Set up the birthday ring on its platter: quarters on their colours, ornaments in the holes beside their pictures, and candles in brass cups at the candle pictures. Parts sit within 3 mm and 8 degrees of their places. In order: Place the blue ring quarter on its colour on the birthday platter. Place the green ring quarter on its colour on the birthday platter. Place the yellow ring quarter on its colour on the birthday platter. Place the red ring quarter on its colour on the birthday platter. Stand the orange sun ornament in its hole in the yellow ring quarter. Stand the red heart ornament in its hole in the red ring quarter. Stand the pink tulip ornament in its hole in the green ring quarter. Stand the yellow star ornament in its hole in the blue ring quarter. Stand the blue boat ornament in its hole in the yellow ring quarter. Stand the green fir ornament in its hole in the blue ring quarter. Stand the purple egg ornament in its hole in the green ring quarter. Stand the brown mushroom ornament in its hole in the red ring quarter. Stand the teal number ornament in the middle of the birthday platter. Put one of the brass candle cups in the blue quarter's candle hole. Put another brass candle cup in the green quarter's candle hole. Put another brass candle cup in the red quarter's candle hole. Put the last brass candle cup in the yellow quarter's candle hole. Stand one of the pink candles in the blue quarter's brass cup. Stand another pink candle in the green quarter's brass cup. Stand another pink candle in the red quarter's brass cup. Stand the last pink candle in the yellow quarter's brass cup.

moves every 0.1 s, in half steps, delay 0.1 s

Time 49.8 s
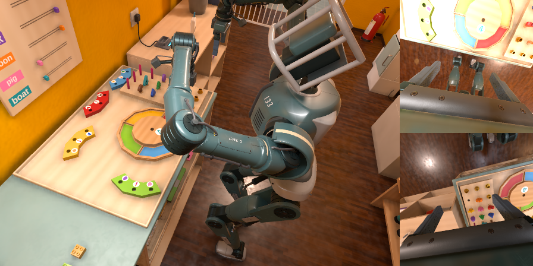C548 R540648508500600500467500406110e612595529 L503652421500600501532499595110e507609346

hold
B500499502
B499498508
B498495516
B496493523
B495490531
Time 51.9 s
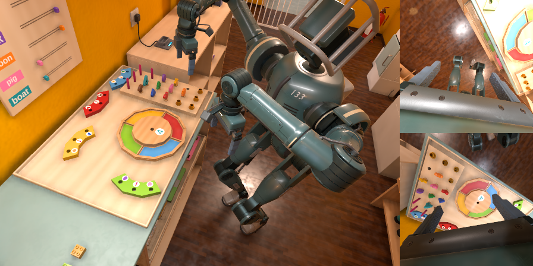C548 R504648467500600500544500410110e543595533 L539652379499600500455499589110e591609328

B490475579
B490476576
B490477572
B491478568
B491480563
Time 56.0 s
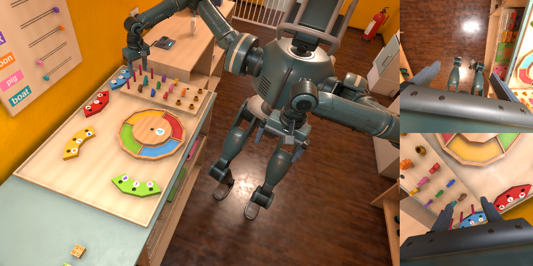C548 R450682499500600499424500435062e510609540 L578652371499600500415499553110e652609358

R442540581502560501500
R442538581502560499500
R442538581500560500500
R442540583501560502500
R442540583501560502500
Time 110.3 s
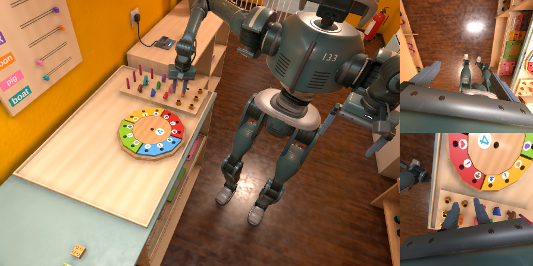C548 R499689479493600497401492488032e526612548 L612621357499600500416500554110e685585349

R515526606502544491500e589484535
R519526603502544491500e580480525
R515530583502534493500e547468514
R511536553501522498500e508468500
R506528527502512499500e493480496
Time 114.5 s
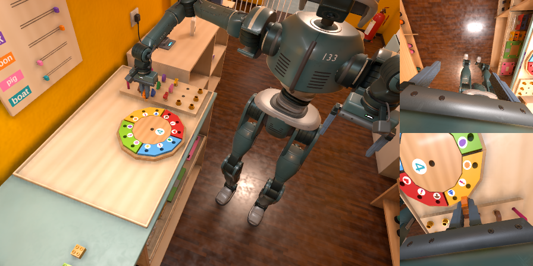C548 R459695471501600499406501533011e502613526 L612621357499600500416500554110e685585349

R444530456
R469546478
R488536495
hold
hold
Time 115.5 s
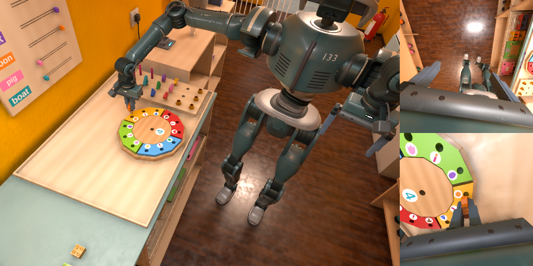C548 R447705460500600499406501533011e493617509 L612621357499600500416500554110e685585349

R500524500
R500524500
R500524500
R502524499
R500514500
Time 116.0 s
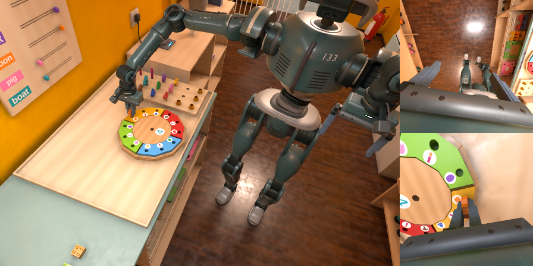C548 R447712460499600500406500533011e492619506 L612621357499600500416500554110e685585349

hold
hold
hold
R500502500500500500511
hold
hold
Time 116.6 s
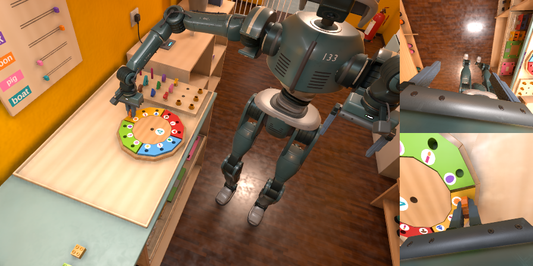C548 R447714460499600499406500533012e492620505 L612621357499600500416500554110e685585349

hold
hold
hold
R500472500
R501440502
R504414507
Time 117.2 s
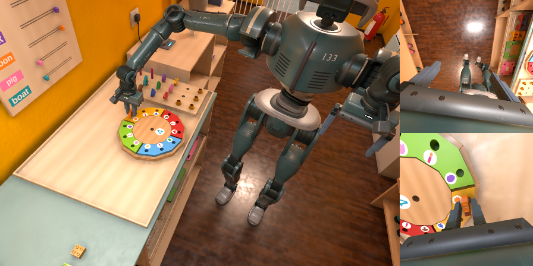C548 R447710460499600499406500533022e492619506 L612621357499600500416500554110e685585349

R515404515500500500510
R532414532
R548434551
R560468566e551490579
R569500574499502498500e557496577 Le498504499
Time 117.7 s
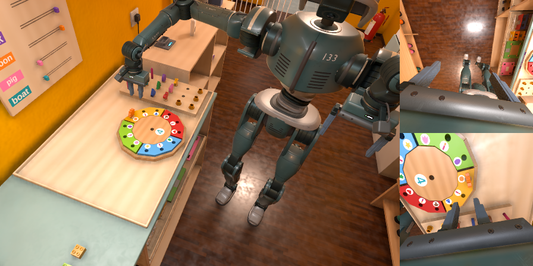C548 R455689468499600499406499533032e499613522 L612621357499600500416500554110e685585349

R573524575e557494569
R573534573e559490560
R571540575501500498500e556490551
R566540571e557490548
R557542561
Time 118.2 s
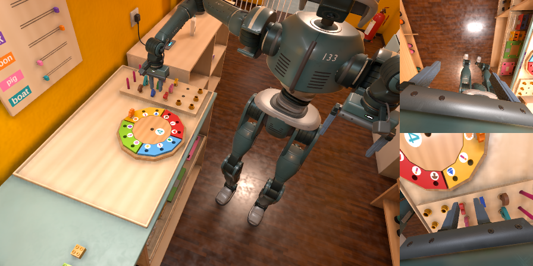C548 R474697488500600499406500534032e516611541 L612621357499600500416500554110e685586349

R544544546
R526554526
R509560510
R501562504e472512481
R500554500e471514479
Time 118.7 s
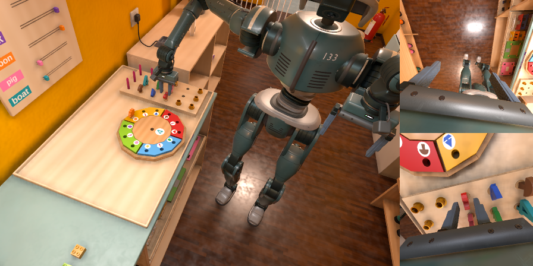C548 R482711497500600499406500534032e520609544 L612621357499600500416500554110e685586349

R500532500e482510486
hold
hold
hold
R500500500500500500468
hold
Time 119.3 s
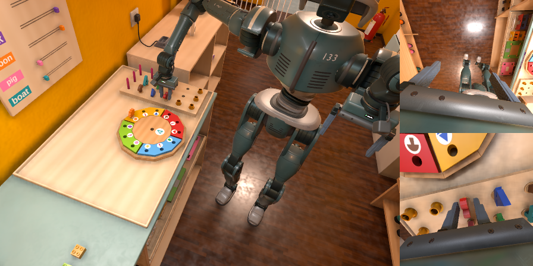C548 R482717497500600499406500534032e516611541 L612621357499600500416500554110e685586349

hold
hold
hold
hold
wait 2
R500476500
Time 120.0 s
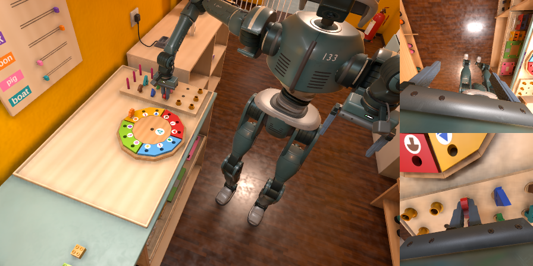C548 R482717497500600499406500534011e516611541 L612621357499600500416500554110e685586349

R499450498
R503436489
R509436473
R518452447e500502500
R527472426e480510487
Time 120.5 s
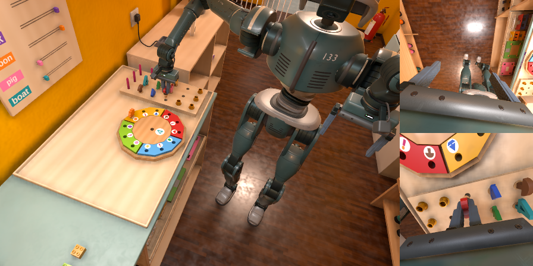C548 R483704494500600499406500534011e521609545 L612621357499600500416500554110e685586349

R532488414
R532494408
R534496407
R534494407
R536494407
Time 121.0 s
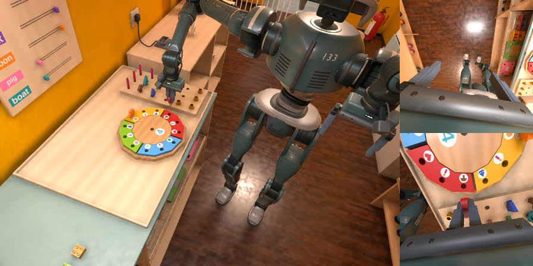C548 R491700472500600500406500534011e510611536 L612621357499600500416500554110e685586349

R534494407498500501500
R534496407
R533498410
R526510430
R517520456
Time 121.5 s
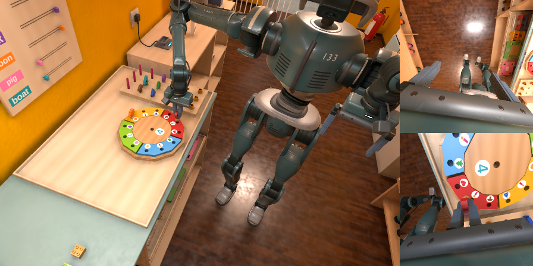C548 R500699447500600500406500534011e496615516 L612621357499600500416500554110e685586349

R509516479
hold
hold
R501500502
hold
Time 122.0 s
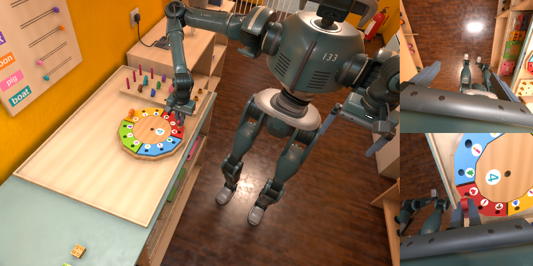C548 R503702441500600499406500534011e493616509 L612621357499600500416500554110e685586349

hold
R499518504500498500500
R500534508
R500536508499498498500
R499530504
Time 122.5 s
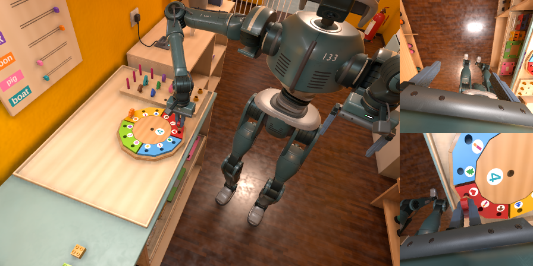C548 R503706442500600500406500533011e493617508 L612621357499600500416500554110e685586349

R500526500
R500524500e495502481
R500524500
R499524498
R500516500
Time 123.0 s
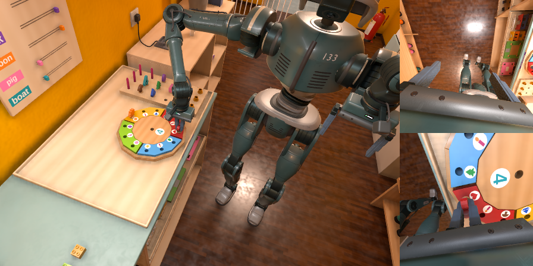C548 R503713442501600499405501533011e492618505 L612621357499600500416500554110e685586349

hold
hold
R500504500500500500511
hold
hold
hold
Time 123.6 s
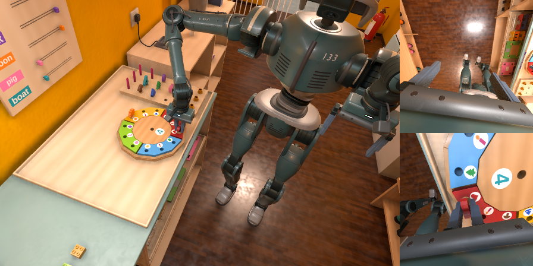C548 R503715442500600499406500533021e491619504 L612621357499600500416500554110e685586349

hold
hold
R500472500
R498442501
R497418503
R497406511
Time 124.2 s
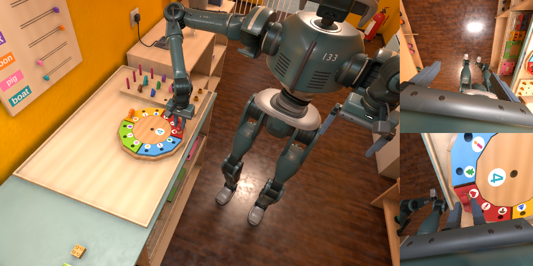C548 R503707442500600499406501533022e492617507 L612621357499600500416500554110e685586349

R494404524
R491410540502500499510
R486426560
R483446580
R481474593e576504591
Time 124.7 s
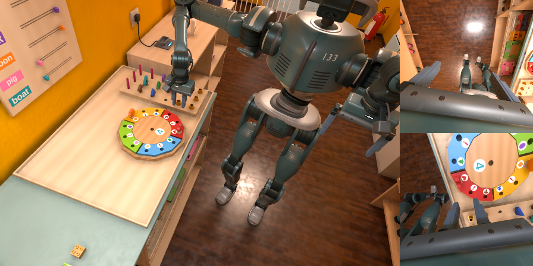C548 R500683453500600499405501533032e501613524 L612621357499600500416500554110e685586349

R478500600e580504583
R478520600e580502571
R478530598502502501500e575496558
R479534595e569494547
R479538595e565492540
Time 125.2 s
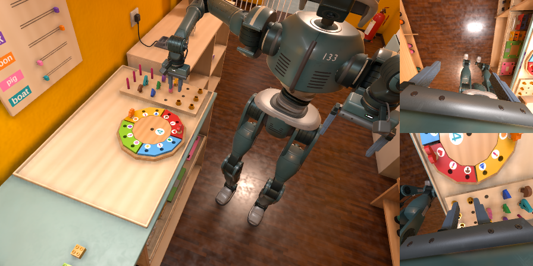C548 R495686479500600500406500533032e522613545 L612621357499600500416500554110e685586349

R479538595e557492532
R481538595e551492525
R482538590e543496519
R482538584e533500514
R485542565
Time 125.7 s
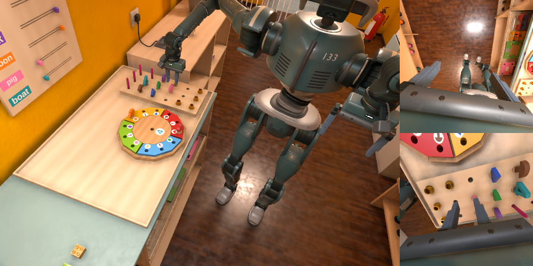C548 R489697504500600500406500533032e537611553 L612621357499600500416500554110e685586349

R491548542
R495554520
R498560507e479520491 Le500500500
R500558500e479520491
R500552500e478520490
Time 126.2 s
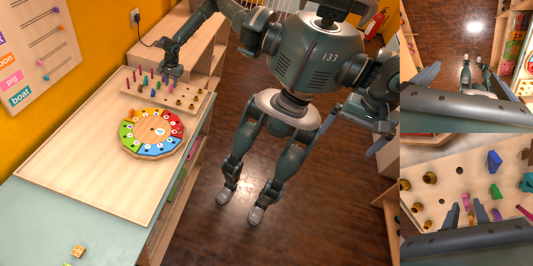C548 R487711512500600500406500534032e536614553 L612621357499600500416500554110e685586349

R500530500
hold
hold
hold
R500500500500500500468
hold
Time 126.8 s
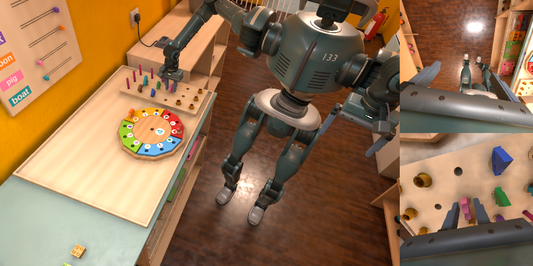C548 R487717512500600500406500534032e533616551 L612621357499600500416500554110e685586349

hold
hold
hold
hold
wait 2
R500474500
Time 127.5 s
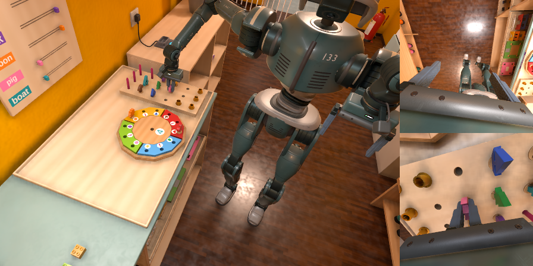C548 R487717512500600500406500534011e533616551 L612621357499600500416500554110e685586349

R499448496
R496436485
R488436466e500492500
R479456440e471504487
R470480417e440510471
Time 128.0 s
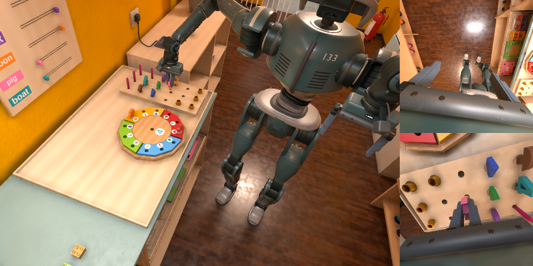C548 R486704509500600500406500534011e536613553 L612621357499600500416500554110e685586349

R465492406e422508458
R466496402e419508450
R466498402e422510443
R466498402
R466496402
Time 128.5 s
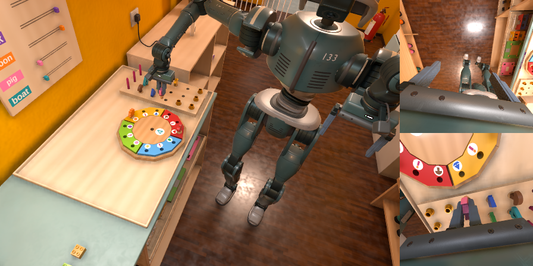C548 R478701484500600500406500533011e516615541 L612621357499600500416500554110e685586349

R466496402
R466498402
R466498402
R466496402
R466496402
